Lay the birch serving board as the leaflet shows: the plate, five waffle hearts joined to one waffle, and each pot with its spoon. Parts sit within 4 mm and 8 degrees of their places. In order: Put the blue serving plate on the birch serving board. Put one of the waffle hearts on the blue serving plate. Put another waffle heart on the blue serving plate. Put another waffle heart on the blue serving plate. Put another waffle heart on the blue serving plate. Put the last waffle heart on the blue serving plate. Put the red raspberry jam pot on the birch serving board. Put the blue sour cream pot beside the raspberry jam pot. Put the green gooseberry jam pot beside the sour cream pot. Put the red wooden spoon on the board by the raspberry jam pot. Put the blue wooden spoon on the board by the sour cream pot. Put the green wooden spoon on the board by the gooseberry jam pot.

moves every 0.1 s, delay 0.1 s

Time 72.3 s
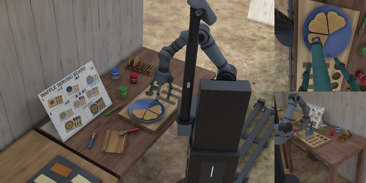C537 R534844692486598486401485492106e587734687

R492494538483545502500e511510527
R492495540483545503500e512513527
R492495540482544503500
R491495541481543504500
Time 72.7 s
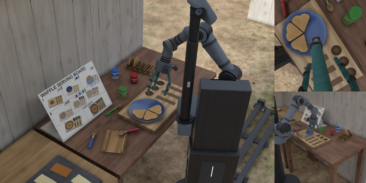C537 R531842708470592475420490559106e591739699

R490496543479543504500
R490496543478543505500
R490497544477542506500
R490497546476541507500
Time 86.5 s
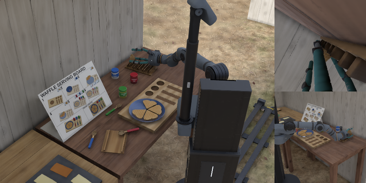C537 R496851816411517542503595469083e582802742

R500474498
R501468489498498498500
R501469477495494496500
R500470466493491494500
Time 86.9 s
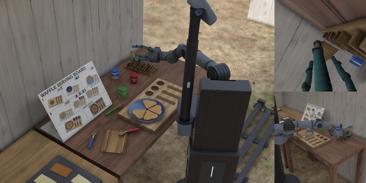C537 R496840813411519541505594467082e584787741

R500473456490489492500
R500477445489488490500
R500483439488487487500
R500488435488487485500
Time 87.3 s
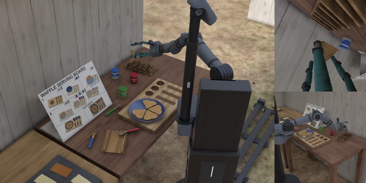C537 R497829793409535524522587456082e586764734

R501491432489487484500
R501495431491487483500
R501498430493487482500
R502501431495488481500
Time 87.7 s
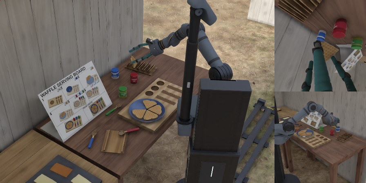C537 R497825764418557503549572451082e584746722

R502503430497488480500
R502506430499487480500
R502509431501486481500
R503512433503486482500
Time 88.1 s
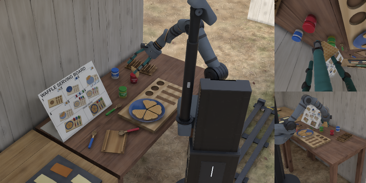C537 R498827735437577489574554460083e577734708

R503514434505485482500
R503518434507484482500
R502523437508484483500
R502528443508484485500
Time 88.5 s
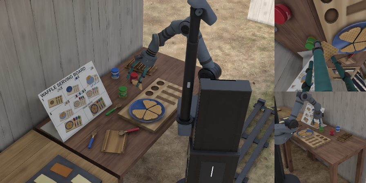C537 R500833707461591486591536481083e567729694

R502530451507485486500
R502526463506488489500
R502520475504492492500
R501510488502496496500
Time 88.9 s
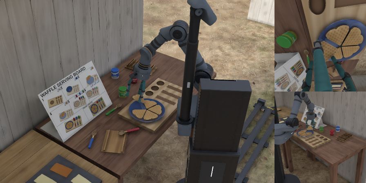C537 R500845689480597489598520503083e554731685

R501503497
hold
hold
R499501499
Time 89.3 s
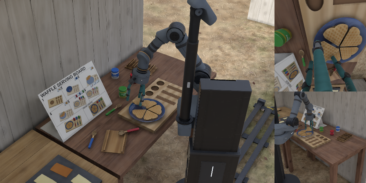C537 R501846687483598490598518505083e553731684

R499508499499500499500
R499514500
R499514501499500500500
R500511500
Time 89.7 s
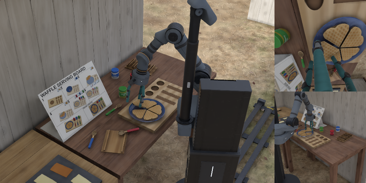C537 R500850687484598489598517505083e550734685

hold
R500502500500500500511
hold
hold
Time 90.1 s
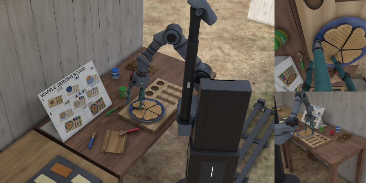C537 R500852687484598489598517505087e549735686

hold
hold
hold
R500488500
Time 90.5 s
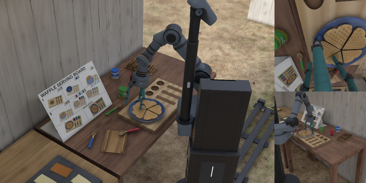C537 R500852687484598489598517505093e549735686

R500477504500500501486
R502476521498503505500
R504482541497505510500
R505486557496506513500
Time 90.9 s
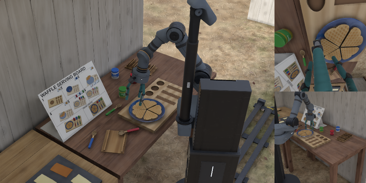C537 R500844692478597488598522502082e558731690

R505488564497507515500
R505490566499507516500
R505491567502506517500
R505493568504505517500
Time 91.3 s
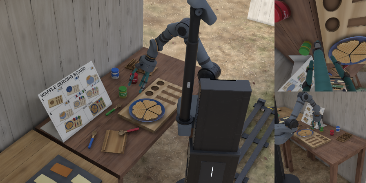C537 R503839723454588489589545491080e572735705

R505495568506505517500
R505497565508505516500
R505500559509504515500
R504502546508503512500
